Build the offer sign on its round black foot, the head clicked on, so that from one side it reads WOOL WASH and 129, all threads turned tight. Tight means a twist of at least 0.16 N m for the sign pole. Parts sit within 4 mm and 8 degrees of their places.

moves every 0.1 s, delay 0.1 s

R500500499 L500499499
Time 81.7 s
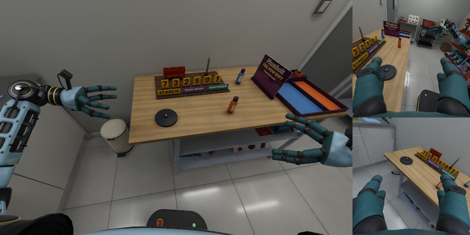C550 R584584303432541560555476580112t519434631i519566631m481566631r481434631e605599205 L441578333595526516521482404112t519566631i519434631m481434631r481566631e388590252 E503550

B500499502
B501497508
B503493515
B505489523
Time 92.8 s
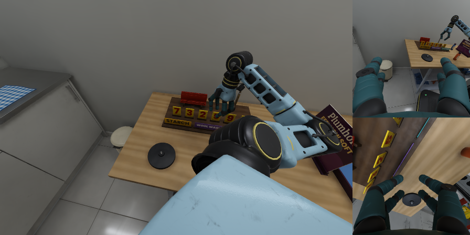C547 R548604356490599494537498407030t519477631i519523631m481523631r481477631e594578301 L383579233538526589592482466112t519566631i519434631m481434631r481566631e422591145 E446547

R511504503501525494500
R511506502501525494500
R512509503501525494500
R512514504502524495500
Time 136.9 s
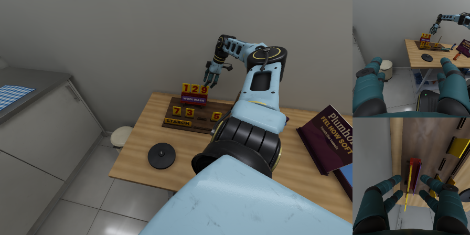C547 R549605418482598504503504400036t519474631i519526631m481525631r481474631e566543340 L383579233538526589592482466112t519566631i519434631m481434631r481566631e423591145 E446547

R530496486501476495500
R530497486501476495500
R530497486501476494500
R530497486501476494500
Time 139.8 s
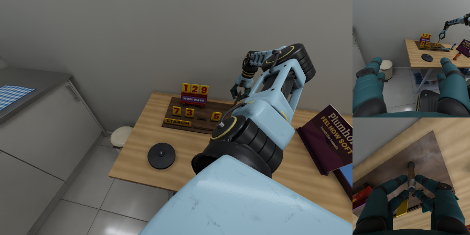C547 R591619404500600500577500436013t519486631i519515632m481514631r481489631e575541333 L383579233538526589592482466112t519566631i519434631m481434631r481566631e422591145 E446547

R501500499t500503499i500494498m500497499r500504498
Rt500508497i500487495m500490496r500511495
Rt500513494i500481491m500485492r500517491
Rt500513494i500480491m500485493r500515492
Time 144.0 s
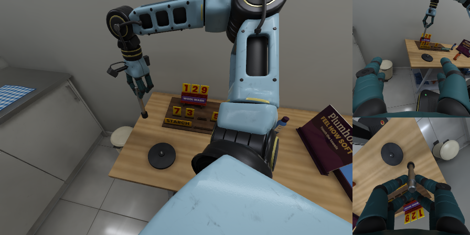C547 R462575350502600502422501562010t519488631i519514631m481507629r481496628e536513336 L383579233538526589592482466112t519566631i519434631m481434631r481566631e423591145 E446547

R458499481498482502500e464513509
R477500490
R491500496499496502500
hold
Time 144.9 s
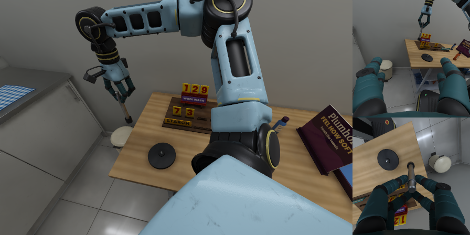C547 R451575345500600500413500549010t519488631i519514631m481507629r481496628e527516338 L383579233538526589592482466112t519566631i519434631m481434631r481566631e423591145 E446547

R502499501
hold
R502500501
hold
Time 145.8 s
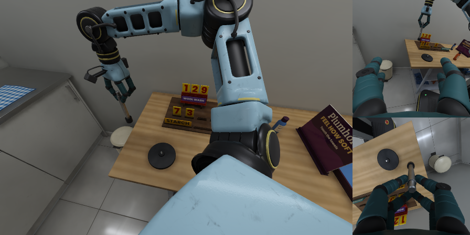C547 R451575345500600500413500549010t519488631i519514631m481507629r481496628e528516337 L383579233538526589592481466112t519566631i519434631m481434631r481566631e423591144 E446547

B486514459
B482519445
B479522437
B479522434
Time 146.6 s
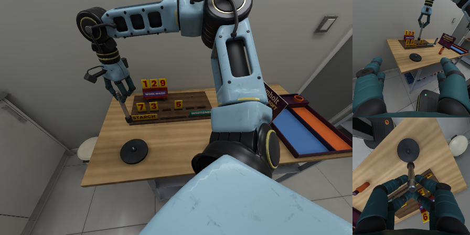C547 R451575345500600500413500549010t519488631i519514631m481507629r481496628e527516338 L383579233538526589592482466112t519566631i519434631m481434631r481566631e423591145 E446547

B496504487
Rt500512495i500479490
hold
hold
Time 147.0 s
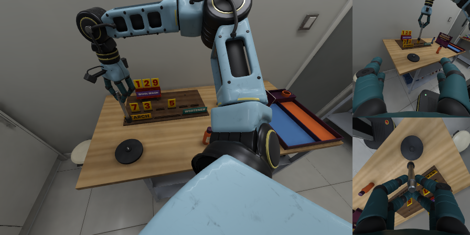C547 R451575345500600500413500549010t519488631i519514631m481507629r481496628e527516337 L383579233538526589592481466112t519566631i519434631m481434631r481566631e423591145 E446547

hold
hold
hold
hold
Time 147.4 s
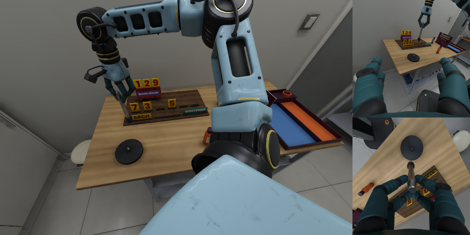C547 R451575345500600500413500549010t519488631i519514631m481507629r481496628e527516338 L383579233538526589592482466112t519566631i519434631m481434631r481566631e423591145 E446547

hold
R497510495500499500500e496508505
R493521488500497500500e491512507
R488535482500495500500
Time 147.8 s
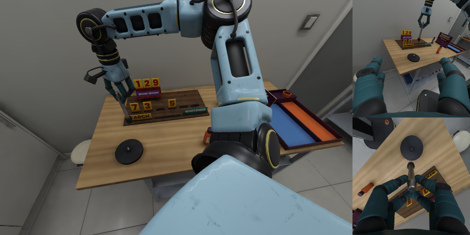C547 R450578344500600500412500548010t519488631i519514631m481507629r481496628e526517339 L383579233538526589592482466112t519566631i519434631m481434631r481566631e423591145 E446547

R484544478500494500500
R483550476500494501500
R483552476499494501500
R486551480499495501500
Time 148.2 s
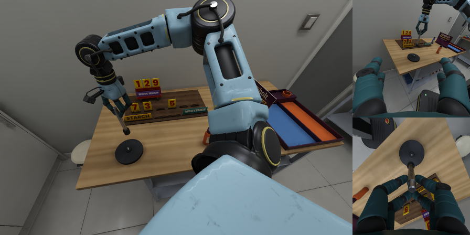C547 R445593337501600501410500543010t519488631i519514631m481507629r481496628e520521339 L383579233538526589592482466112t519566631i519434631m481434631r481566631e423591145 E446547

R490548485
R495542491500498501500
R499535495
R501524498
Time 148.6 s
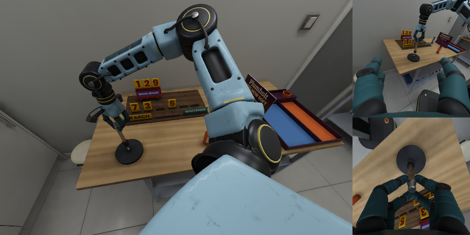C547 R442607333501600500408501540010t519488631i519514631m481507629r481496628e513525340 L383579233538526589592482466112t519566631i519434631m481434631r481566631e423591145 E446547

hold
hold
hold
hold
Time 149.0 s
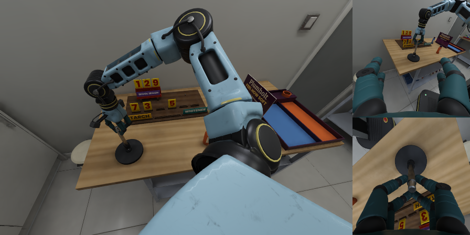C547 R442610333500600500408500540010t519488631i519514631m481507629r481496628e513526340 L383579233538526589592482466112t519566631i519434631m481434631r481566631e423591145 E446547

hold
R501501499
R500503498
R500504498
R500504499
R501503500
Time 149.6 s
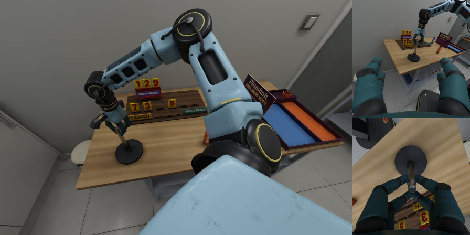C547 R442611332500600500408500540010t519488631i519514631m481507629r481496628e512526340 L383579233538526589592482466112t519566631i519434631m481434631r481566631e423591145 E446547

R502503500
R502504500
R502504500
hold
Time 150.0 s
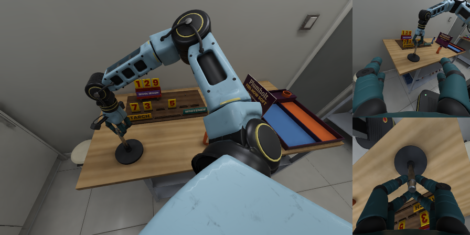C547 R442613333500600500408500540010t519488631i519514631m481507629r481496628e512527340 L383579233538526589592482466112t519566631i519434631m481434631r481566631e423591145 E446547

hold
hold
hold
R501502499t500518492i500471484m500479488r500521488
R502504499500503500500t500521489i500466479m500475484r500525483
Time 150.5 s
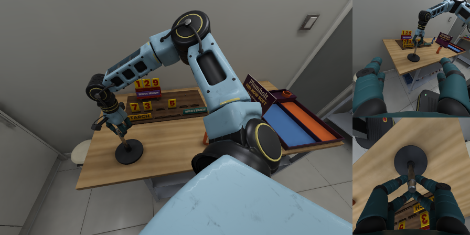C547 R442613333500600500408500540010t519488631i519514631m481507629r481496628e512527340 L383579233538526589592482466112t519566631i519434631m481434631r481566631e423591145 E446547

R505504498500523500500t500522489m500474483r500525483e500501500
R507503496500545500500t500522489i500468480m500475484e502497499
R508503493500562500500e502494498
R508503491500571500500e503496499
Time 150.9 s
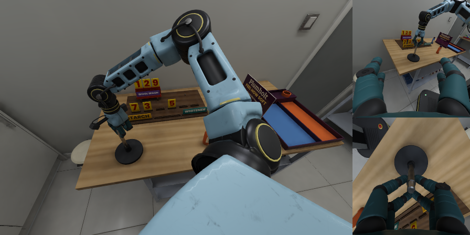C547 R443614332500600500428500570009t518487631i519512631m481507629r481497628e512526340 L383579233538526589592482466112t519566631i519434631m481434631r481566631e423591145 E446547

R506502489500575500500e500496498
R504502488500576500500e498500499
R502502488500576500500e496499498
R499502488500576500500e495503500
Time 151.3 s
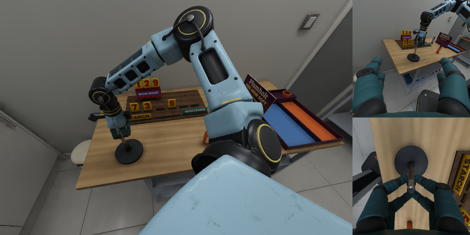C547 R445614328500600500501500600009t518487631i519513631m481507629r481497628e512525340 L383579233538526589592482466112t519566631i519434631m481434631r481566631e423591145 E446547

R497502489500576500500e492501498
R495502490499576500500e490503498
R493502492499577500500e489503497
R491502493499577500500e488504497
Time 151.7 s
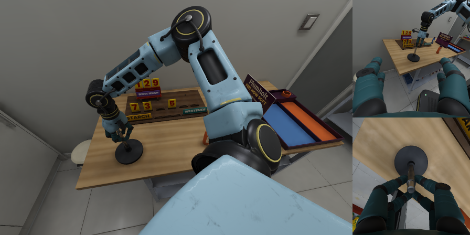C547 R443614325500600500574500567009t518487631i519513631m481507629r481497628e511525339 L383579233538526589592482466112t519566631i519434631m481434631r481566631e423591145 E446547

R490502496499577499500e488507499
R489503498499576500500e489511501
R489503501500576500500e491512502
R490503503500576500500e491513502
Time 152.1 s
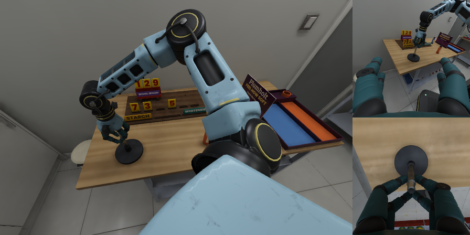C547 R440614324500600500600500491009t518488630i519513631m481507629r481497628e508527339 L383579233538526589592482466112t519566631i519434631m481434631r481566631e423591145 E446547

R491502505500576500500e493514503
R492502507500576500500i499467479m500475483e495512503
R494502509500576500500e496510502
R496502511500577501500e497508502
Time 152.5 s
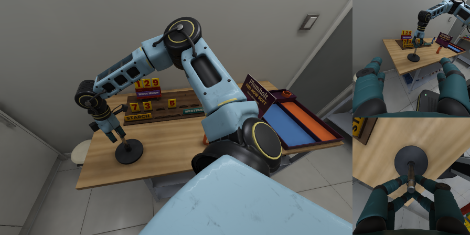C547 R437614326501600501561500421009t518488630i519513631m481507629r481497628e506530340 L383579233538526589592482466112t519566631i519434631m481434631r481566631e423591145 E446547

R498502512500577501500e499504501
R500502512500577501500e500502501
R503502512500576501500e501498500
R505502511500576500500e502496499
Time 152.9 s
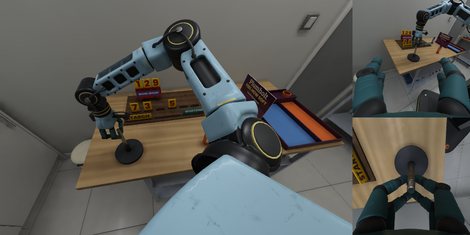C547 R436614329500600500483500402009t518487630i519513631m481507629r481497628e506531340 L383579233538526589592482466112t519566631i519434631m481434631r481566631e423591145 E446547

R508502510500576500500e502494498
R509503509500573500500e503493498
R507502506500554500500
R505502503
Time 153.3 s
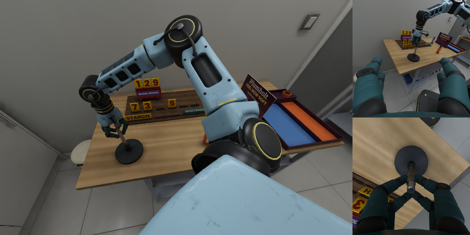C547 R438614332500600500419500441009t518487630i519513631m481507629r481497628e508528339 L383579233538526589592482466112t519566631i519434631m481434631r481566631e423591145 E446547

R503502501500514500500
hold
hold
hold
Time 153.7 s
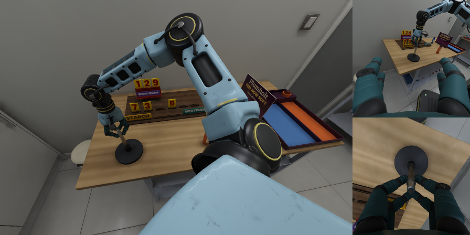C547 R438614332501600500413500451009t518487630i519513631m481507629r481497628e508528339 L383579233538526589592482466112t519566631i519434631m481434631r481566631e423591145 E446547

R498501498500476501500t500517492i499474485m500480488r500520487
R496501495500452501500t500506498i500491497m500493497r500507497
R494500492500433501500t500499500i500501500m500501500r500499500e496510503
R495501490501425500500t500497500i500503500m500503500r500497500e495512503
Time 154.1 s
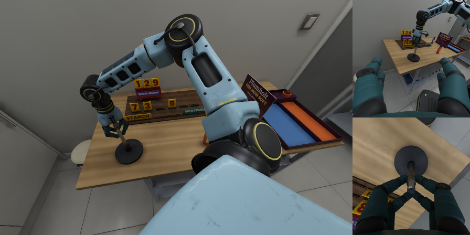C547 R437614331500600499437500422011t518486631i519514631m481508629r481496629e507529339 L383579233538526589592482466112t519566631i519434631m481434631r481566631e423591145 E446547

R497501488501422500500t500495500i500504500m500504500r500495500e497511503
R499500488500421500500e498510503
R502499488500421500500t500498500m500504500r500494500e501508503
R505499488500421500500m500505501r500492501e503508504
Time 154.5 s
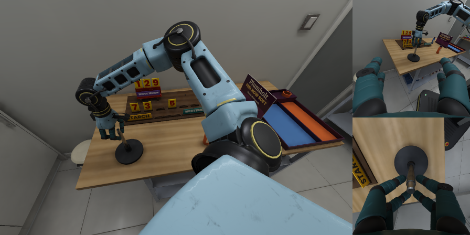C547 R436614327501600500518500402019t518482631i519517631m481512629r481491629e507532340 L383579233538526589592482466112t519566631i519434631m481434631r481566631e423591145 E446547

R507500489500421500500i500501500m500505501r500492502
R509500491499421500500m500505502r500494502
R511500493499421500500r500496501
R512499495499421500500e508497502
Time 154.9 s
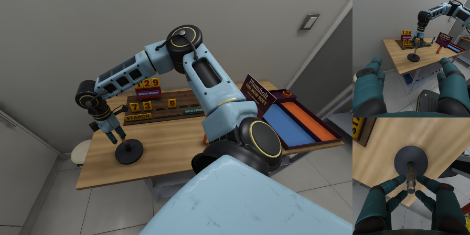C547 R438614324501600500586500450020t518482631i519518631m481517631r481483631e508534342 L383579233538526589592482466112t519566631i519434631m481434631r481566631e423591145 E446547

R513499497500420500500e509496502
R513499499500421500500e509496502
R513500502500421500500e510496502
R513500505499421500500e510497502
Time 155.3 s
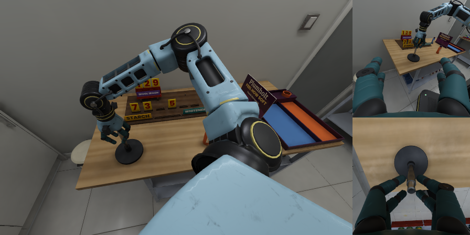C547 R442614324500600500594500533020t518482631i519518631m481518631r481482631e511532342 L383579233538526589592482466112t519566631i519434631m481434631r481566631e423591145 E446547

R511500508499421500500e509496501
R510500509500421500500e508499502
R507500510500421500500e507502503
R505499511500420500500e505498501
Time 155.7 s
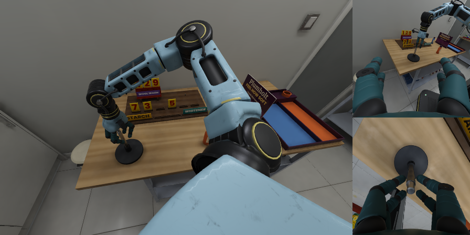C547 R445614327500600500536500593020t518482631i519518631m481518631r481482631e514532343 L383579233538526589592482466112t519566631i519434631m481434631r481566631e423591145 E446547

R502499512500420500500e501499500
R499499512500421500500e500503501
R496500512500421500500e497503500
R494500511500421500500e494502499
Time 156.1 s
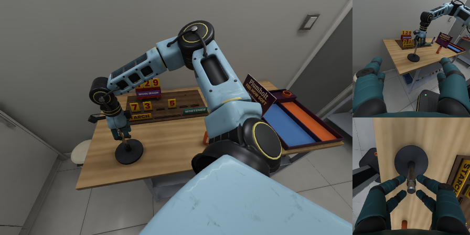C547 R444614330500600500453500588020t518482631i519518631m481518631r481482631e515532343 L383579233538526589592482466112t519566631i519434631m481434631r481566631e423591145 E446547

R493500509500421500500
R492500506500425500500
R494500503500444500500
hold
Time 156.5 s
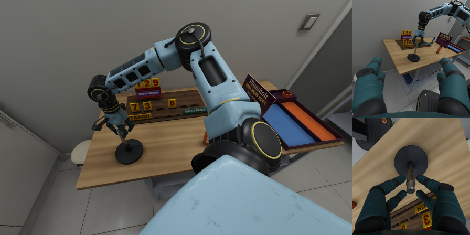C547 R442614333500600500404500527020t518482631i519518631m481518631r481482631e513533343 L383579233538526589592482466112t519566631i519434631m481434631r481566631e423591145 E446547

R499499501
hold
hold
hold
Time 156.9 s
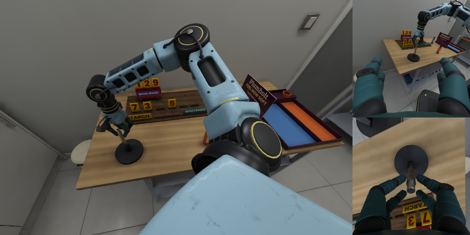C547 R441614333500600500401500515020t518482631i519518631m481518631r481482631e513533343 L383579233538526589592482466112t519566631i519434631m481434631r481566631e423591145 E446547

Rt500504500i500495500m500495500r500504500
hold
Rt500504500i500495500m500495500
Rt500499500i500495500m500495500r500504500
Rt500499500i500499500
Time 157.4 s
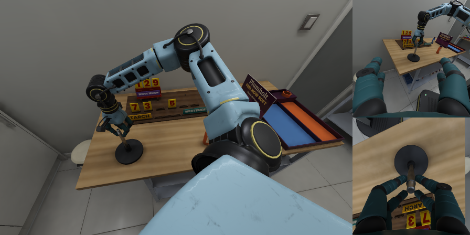C547 R441614333500600500401500515014t518485631i519515631m481513631r481486631e513533343 L383579233538526589592482466112t519566631i519434631m481434631r481566631e423591145 E446547

Rr500504501
Rt500512496i500482492m500485493r500514494
Rt500523489i500467480m500470481r500529482
R502500499500503500500t500529482i500458467m500463469r500536470
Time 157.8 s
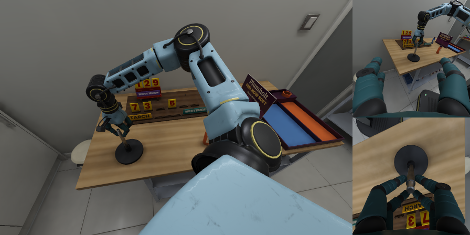C547 R441614333500600500401500516011t518486631i519513631m481505629r481493629e513533343 L383579233538526589592482466112t519566631i519434631m481434631r481566631e423591145 E446547

R505499498500523500500t500527484i500459470m500468474r500532475
R509499496500547500500i500459469m500468474
R510499494500565500500t501527484i500459468m500467473r500532474e505493499
R510499491500574500500i500458468
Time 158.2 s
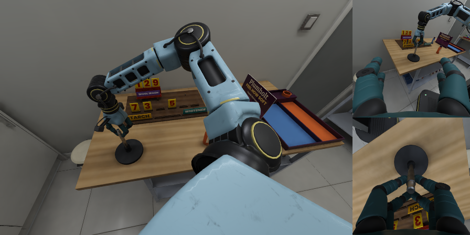C547 R442614332500600500410500543009t518487630i519512631m481504628r481495628e514531342 L383579233538526589592482466112t519566631i519434631m481434631r481566631e423591145 E446547

R509499489500578500500
R507499488500579500500
R504499487500579500500
R501499487500579500500e493488493
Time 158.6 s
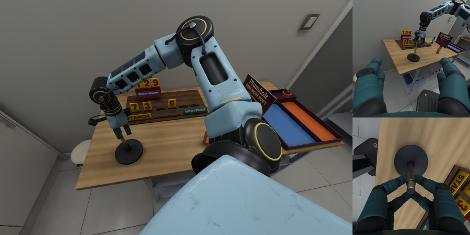C547 R445614329500600500472500596009t519487630i519512631m481504628r481495628e514527341 L383579233538526589592482466112t519566631i519434631m481434631r481566631e423591145 E446547

R498499487500579500500e491489492
R496499488500579500500e491497496
R493499490500579500500e490497495
R491499492500580501500e489499495
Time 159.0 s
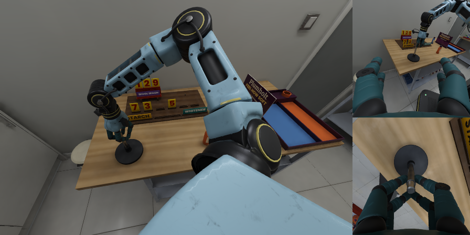C547 R444615326501600500554500584009t519487630i519512631m481504628r481495628e511525339 L383579233538526589592482466112t519566631i519434631m481434631r481566631e423591145 E446547

R490499494500580501500e490502497
R489499497500580501500e491507500
R489499500500579500500e492511502
R489499502500579500500e493513503
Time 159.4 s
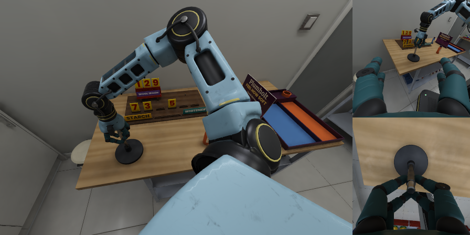C547 R441614324500600500599500513009t519487630i519512631m481504628r481495628e508526339 L383579233538526589592482466112t519566631i519434631m481434631r481566631e423591145 E446547

R490499505500579500500e494513503
R491499507501579500500e495512503
R493499510501579500500e496509502
R495499511501580500500e497508502
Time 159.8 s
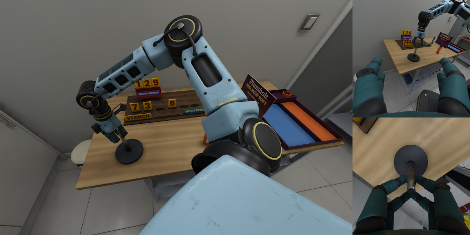C547 R437614325501600500574499433009t519487630i519512631m481504628r481495628e507530339 L383579233538526589592482466112t519566631i519434631m481434631r481566631e424591145 E446547

R498499512501580500500e498504501
R500499513501580500500e500501500
R503499513500579500500e501497499
R506499512500579500500e502495499
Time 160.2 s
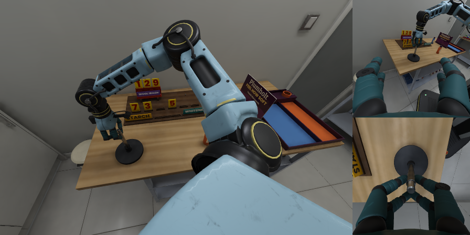C547 R436615328500600500497500400009t519487630i519512631m481504628r481495628e507531339 L384579233538526589592481466112t519566631i519434631m481434631r481566631e424591145 E446547

R509499511500579500500e503492498
R510499509501575500500e503492498
R509499506501555500500
R506499503500532500500
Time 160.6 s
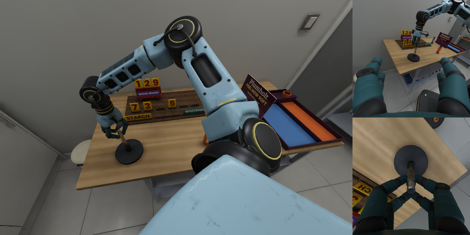C547 R437615332500600500424500435009t519487630i519512631m481504628r481495628e508528339 L384579233538526589592482466112t519566631i519434631m481434631r481566631e424591145 E446547

hold
hold
R502499499500502499500
hold
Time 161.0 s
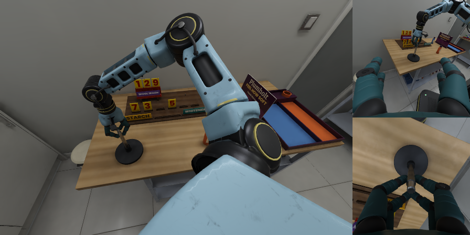C547 R438615332500600500413499451009t519487630i519512631m481504628r481495628e508528339 L384579233538526589592482466112t519566631i519434631m481434631r481566631e423591145 E446547

hold
hold
R499499497500476500500t500521489i501466478m500473481r500526482
R496499494500452500500t500507497i500487495m500490495r500510495
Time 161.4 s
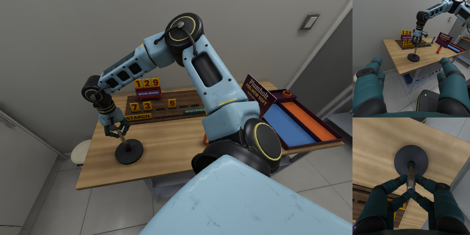C547 R438615332500600500413500450009t519487630i519512631m481504628r481495628e508528339 L384579233538526589592482466112t519566631i519434631m481434631r481566631e424591145 E446547

R495499491500432500500t500499500i500501500m500501500r500499500e496511503
R496499489500424500500t500497500i500503500m500503500r500497500e496512503
R498499488500421500500t500497500i500504500m500503500r500497500e498512504
R499499488500421500500e499510503
